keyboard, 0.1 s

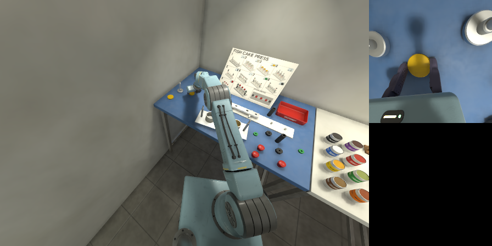R 79 621 800, -18 87 45, 93 1 36, 47. Camera 637, 0 79 61, 100 0 0

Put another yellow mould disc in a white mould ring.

> d5 r9 s9 q2 x10
